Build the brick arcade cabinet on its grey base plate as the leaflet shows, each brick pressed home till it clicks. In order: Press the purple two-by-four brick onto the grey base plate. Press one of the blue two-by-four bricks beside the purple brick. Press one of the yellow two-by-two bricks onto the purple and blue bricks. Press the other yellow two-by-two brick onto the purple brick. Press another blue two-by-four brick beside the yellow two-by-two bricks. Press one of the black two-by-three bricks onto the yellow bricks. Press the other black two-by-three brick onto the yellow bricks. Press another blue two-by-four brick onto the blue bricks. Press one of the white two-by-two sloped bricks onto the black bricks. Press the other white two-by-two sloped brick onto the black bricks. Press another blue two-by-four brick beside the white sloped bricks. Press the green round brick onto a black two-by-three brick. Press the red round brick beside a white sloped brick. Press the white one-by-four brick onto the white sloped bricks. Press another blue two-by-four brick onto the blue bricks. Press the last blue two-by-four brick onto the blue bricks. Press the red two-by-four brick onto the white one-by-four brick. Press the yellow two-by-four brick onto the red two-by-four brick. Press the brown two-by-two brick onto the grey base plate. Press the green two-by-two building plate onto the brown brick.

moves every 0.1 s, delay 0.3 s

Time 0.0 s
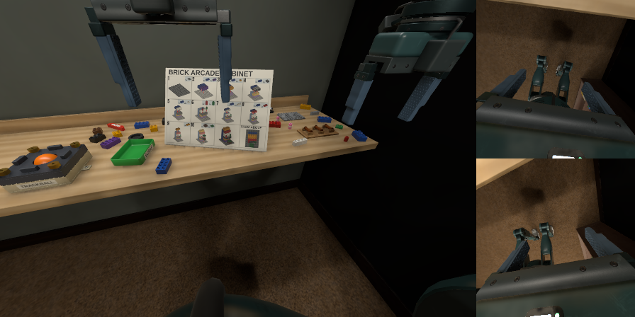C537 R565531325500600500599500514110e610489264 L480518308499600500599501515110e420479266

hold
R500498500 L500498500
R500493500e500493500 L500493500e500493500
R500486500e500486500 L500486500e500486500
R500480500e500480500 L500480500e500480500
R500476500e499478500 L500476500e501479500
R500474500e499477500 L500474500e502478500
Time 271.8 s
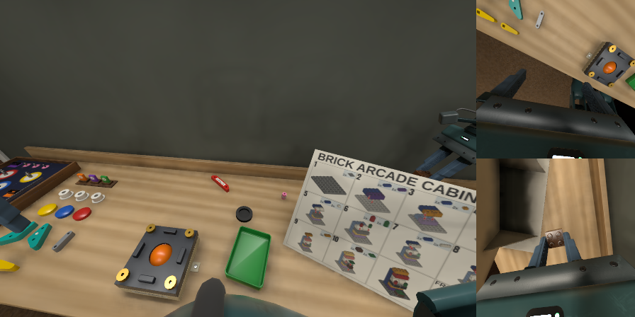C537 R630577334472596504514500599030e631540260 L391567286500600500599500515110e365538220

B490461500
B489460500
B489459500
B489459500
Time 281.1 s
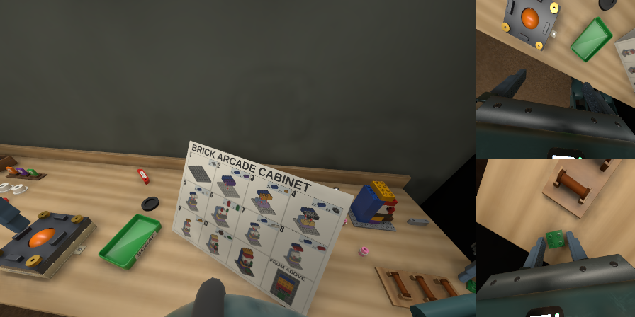C537 R650626284478596484440500580042e633549228 L391567286500600500599500515110e366538220

R500501500
R500499500500500501478e499504498
hold
hold
hold
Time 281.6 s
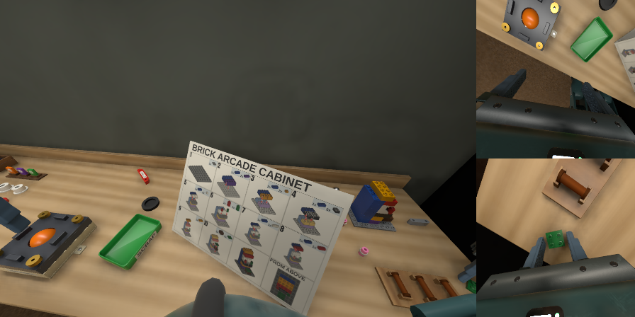C537 R650626284478596483440500580042e633549229 L391567286500600500599500515110e366538220

hold
hold
R500485500500501500500
R499469501500503499500
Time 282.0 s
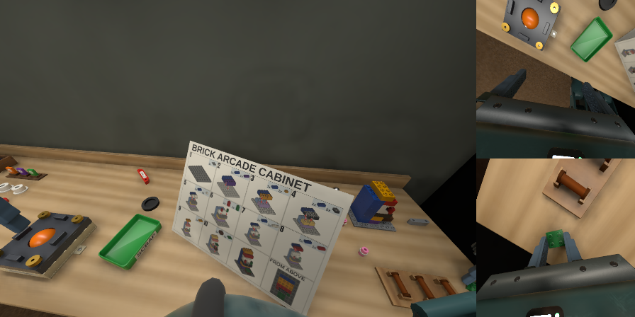C537 R650626284477596483440500580031e633550228 L391567286500600500599500515110e366538220

R496459507500509499500
R493457515500514500500e500499500
R489463527500516501500e503500513
R485472537499516501500e505497524
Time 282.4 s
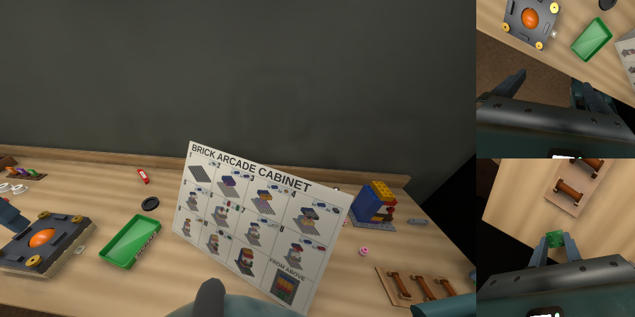C537 R650617284478596484443500582030e632549227 L391567286500600500599500515110e366538220

R482483544499517500500e505495529
R480491548500517500500e504494532
R480497548500517500500e503492534
R481501548500517500500e501492534
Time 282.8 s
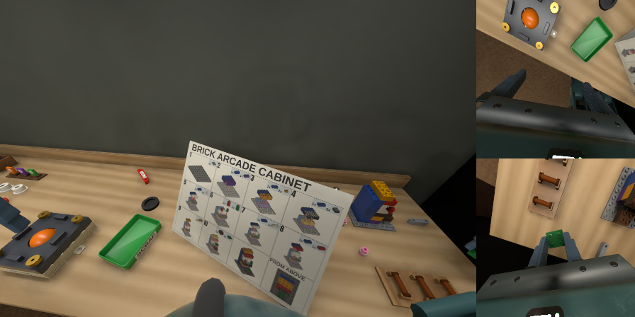C537 R644603297474596490463500593030e633548231 L391567286500600500599500515110e366538220

R481504547501517500500
R481508546501517500500
R483517542500516500500
R486526534500515500500
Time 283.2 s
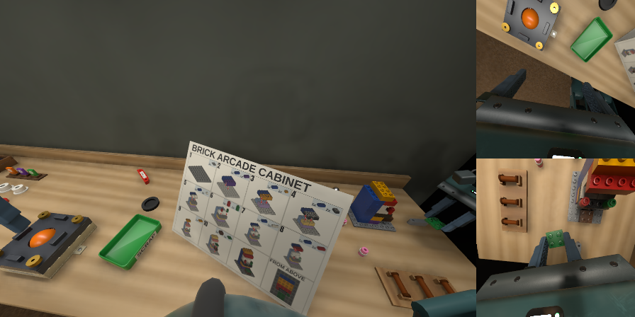C537 R636603317472596496487501599030e634546245 L391567286500600500599500515110e366538220

R492530521501511500500
R497528508501507500500
R500517501
R500506500
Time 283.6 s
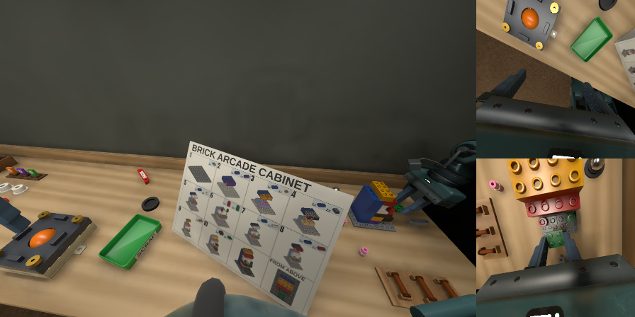C537 R629611333472596502510500600030e633543259 L391567286500600500599500515110e366538220

hold
hold
R498500499
R496501500
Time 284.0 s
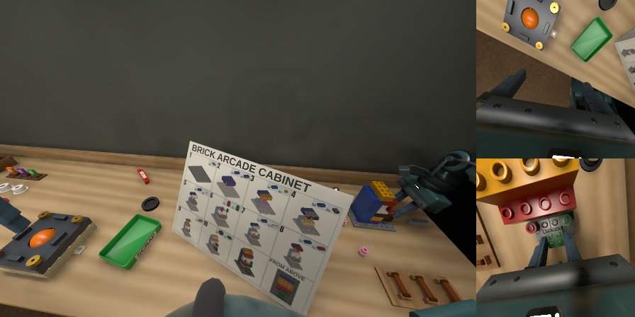C537 R629617335473596504514500599030e632543261 L391567286500600500599500515110e366538220

R496502500
R497503500
R499504500
R499505500
R500507500
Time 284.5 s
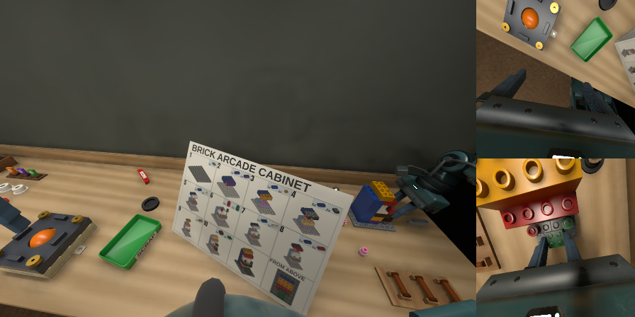C537 R628617334473596504514500599030e632543261 L391567286500600500599500515110e366538220

R500509500
R500510500
R500511500
R500510500
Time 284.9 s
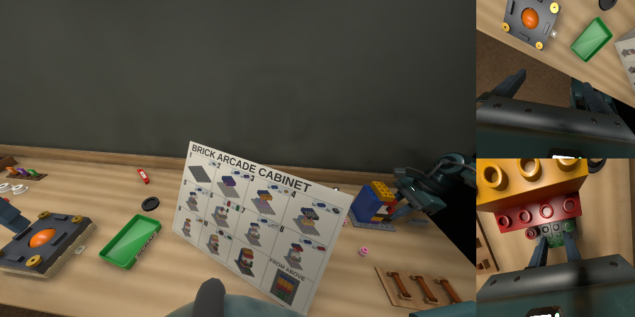C537 R627619335473596504514500599030e632543262 L391567286500600500599500515110e366538220

hold
R500505500
R501502500
R500501500
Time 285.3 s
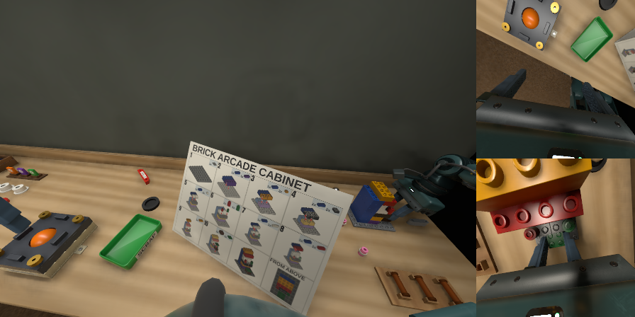C537 R628620335473596505514499599030e632543263 L391567286500600500599500515110e367538221

hold
hold
hold
R500500500499500500510
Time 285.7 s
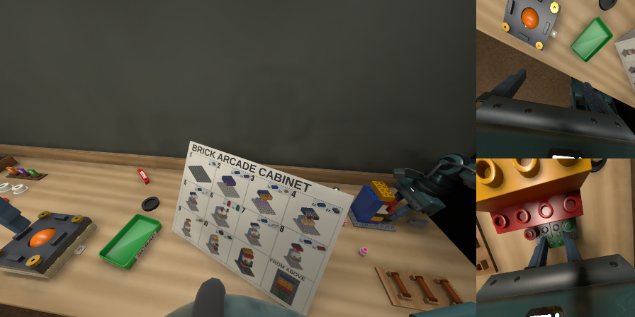C537 R627620335473596504514499599030e632543262 L391567286500600500599500515110e366538220

R500500500500500500508
hold
R501500499500500500500
hold
hold
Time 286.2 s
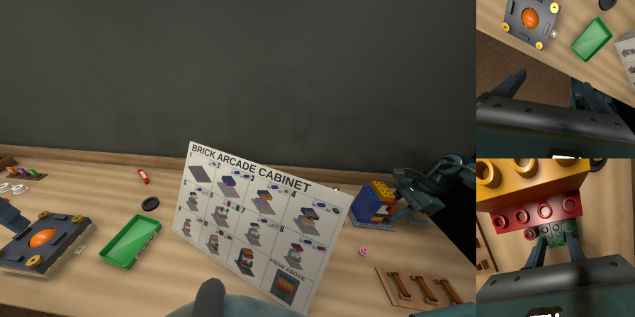C537 R627620335473596504514500599039e632543262 L391567286500600500599500515110e366538220

hold
R500482500500500499503
R500464497500500498509
R501455487500500496500
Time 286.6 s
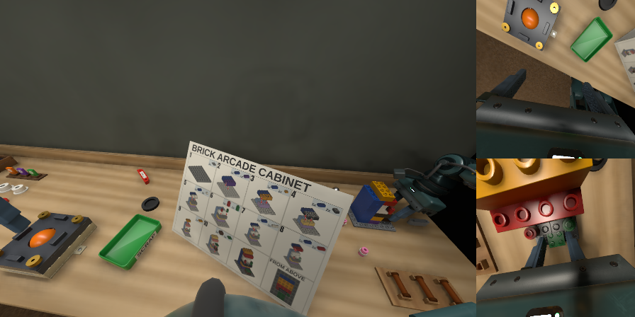C537 R628620334473596504514500599038e632543262 L391567286500600500599500515110e366538220

R501457475499500493507
R500468461498500492500e503510459
R498482450498500492505e501517451
R497495443499500492500e498516446
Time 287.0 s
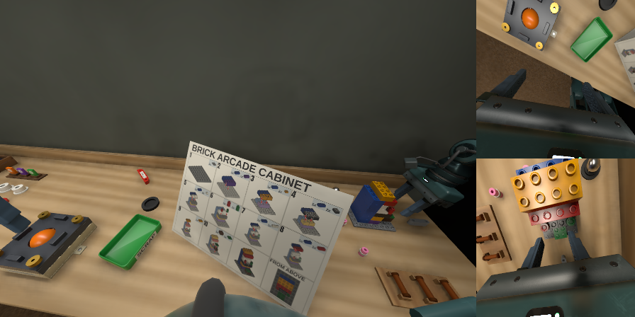C537 R628605331477597504514499599052e633543257 L391567286500600500599500515110e366538220

R495502442499500493500e494512447
R490506443498500493500e490510448
R485507447498500493500e487508452
R482508457498500494500e487507462
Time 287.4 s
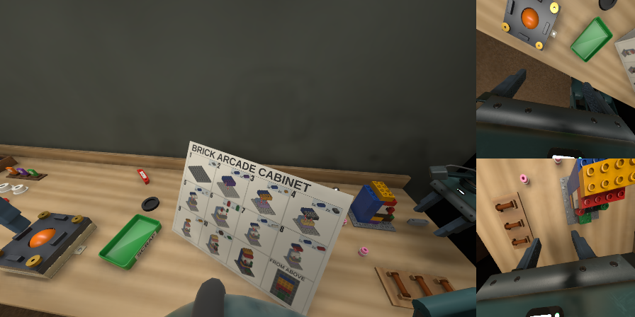C537 R627598310489599503514499599060e634548237 L391567286500600500599500515110e366537220

R482507470499500495500
R487504484
hold
hold
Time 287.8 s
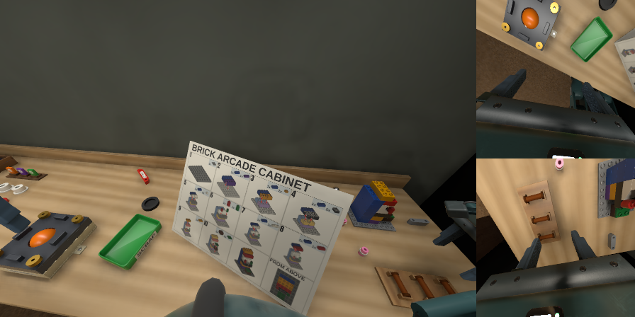C537 R621601290498600501514499599060e629552217 L391567286500600500599500515110e366538220

hold
hold
hold
hold
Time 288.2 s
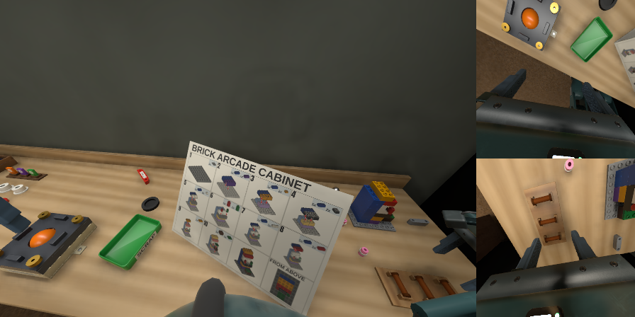C537 R619602287500600501514499599060e628552213 L391567286500600500599500515110e366538220

hold
hold
hold
hold
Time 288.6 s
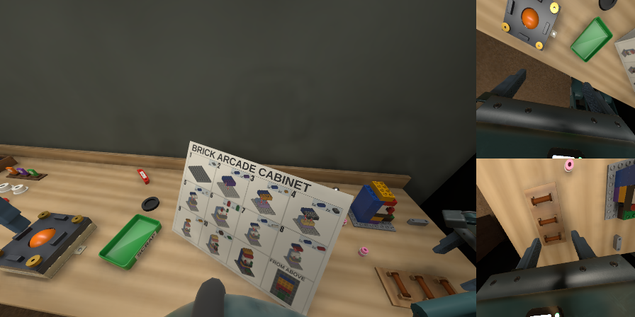C537 R619602287500600501514500599060e628552213 L391567286500600500599500515110e366538220

hold
hold
hold
hold
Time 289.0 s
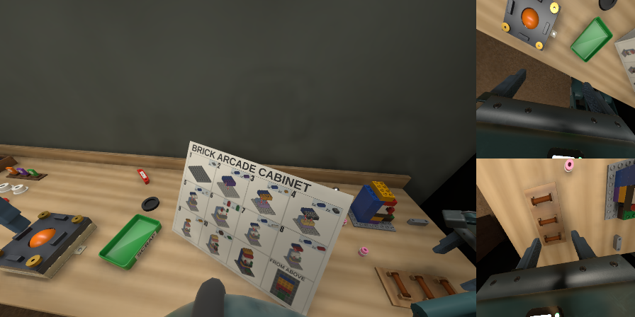C537 R619602287500600501514500599060e628552213 L391567286500600500599500515110e366538220

done
